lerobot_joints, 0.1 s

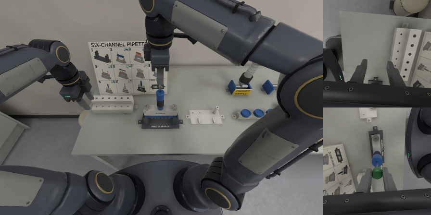R joints -40 20 2 76 -15 98 -43, 378 -35 1100, 0 0 -100, -100 9 0, 22. L joints 32 8 40 100 -25 79 -81, 396 265 977, 0 0 -100, 100 -9 0, 42. Torso joints 405. Base. Head -6 55. Camera 43 -6 1408, 56 -6 -82, -10 -100 0
{"right_j1.pos": -40.4, "right_j2.pos": 19.6, "right_j3.pos": 1.6, "right_j4.pos": 75.9, "right_j5.pos": -15.3, "right_j6.pos": 98.0, "right_j7.pos": -43.0, "right_grip.pos": 20, "left_j1.pos": 32.5, "left_j2.pos": 7.7, "left_j3.pos": 40.5, "left_j4.pos": 99.7, "left_j5.pos": -25.2, "left_j6.pos": 78.5, "left_j7.pos": -81.4, "left_grip.pos": 38, "t1.pos": 405.1, "forward.pos": 0.0, "left.pos": 0.0, "turn_left.pos": 0.0, "pan.pos": -5.6, "tilt.pos": 55.3}

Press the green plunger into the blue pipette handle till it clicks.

{"right_j1.pos": -40.0, "right_j2.pos": 19.3, "right_j3.pos": 1.6, "right_j4.pos": 78.5, "right_j5.pos": -15.4, "right_j6.pos": 95.6, "right_j7.pos": -42.8, "right_grip.pos": 0, "left_j1.pos": 32.5, "left_j2.pos": 7.7, "left_j3.pos": 40.5, "left_j4.pos": 99.7, "left_j5.pos": -25.2, "left_j6.pos": 78.5, "left_j7.pos": -81.4, "left_grip.pos": 39, "t1.pos": 405.1, "forward.pos": 0.1, "left.pos": -0.1, "turn_left.pos": 0.0, "pan.pos": -5.6, "tilt.pos": 55.3}
